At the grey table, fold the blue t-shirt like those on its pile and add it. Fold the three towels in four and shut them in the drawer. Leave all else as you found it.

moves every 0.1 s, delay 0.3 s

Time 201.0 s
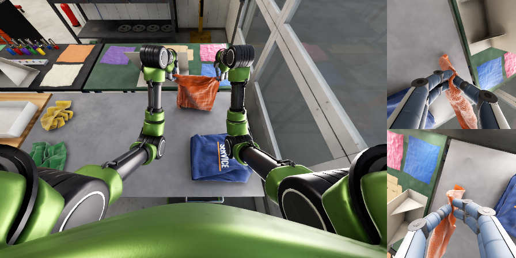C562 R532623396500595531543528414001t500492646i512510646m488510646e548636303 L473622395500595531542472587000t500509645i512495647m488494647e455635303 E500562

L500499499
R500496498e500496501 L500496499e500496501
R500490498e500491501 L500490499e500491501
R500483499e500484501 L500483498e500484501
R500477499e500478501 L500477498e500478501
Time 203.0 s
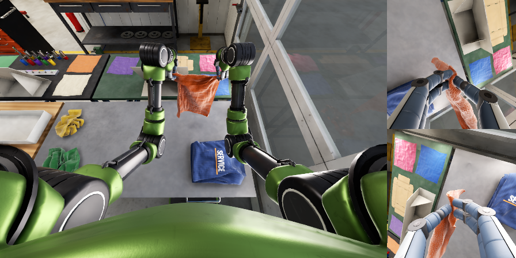C562 R533621396500595531543528414001t500492646i512510646m488510646e548634304 L473621395500595531542472587000t500509645i512495647m488494647e455634303 E500562

R500473498e500473501 L500473498e500473501
R500474498e500474500 L500474498e500474500
R500477499e500475498 L500477499e499475499
R500483499e500479497 L500483499e499479497
R500490499 L500490499
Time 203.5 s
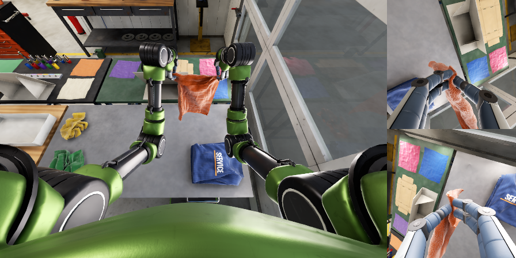C562 R533621396500595531543528414001t500492646i512510646m488510646e548634304 L473621395500595531542472587000t500509645i512495647m488494647e455634303 E500562

hold
hold
hold
hold
hold
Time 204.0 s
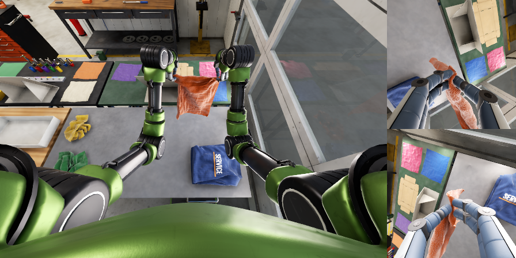C562 R533623396500595531543528414001t500492646i512510646m488510646e548636303 L473623395500595531542472587000t500509645i512495647m488494647e455635303 E500562

hold
hold
hold
hold
hold
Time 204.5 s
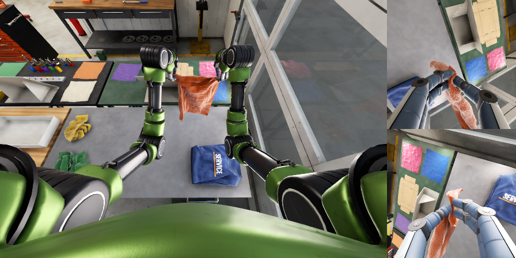C562 R533623396500595531543528414001t500492646i512510646m488510646e548636303 L473622395500595531542472587000t500509645i512495647m488494647e455635302 E500562

hold
hold
hold
hold
hold
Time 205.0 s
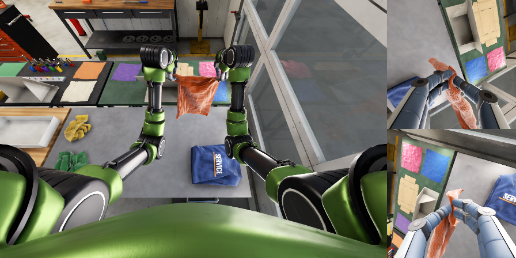C562 R533623396500595531543528414001t500492646i512510646m488510646e548636303 L473623395500595531542472587000t500509645i512495647m488494647e455635302 E500562

hold
hold
hold
hold
hold
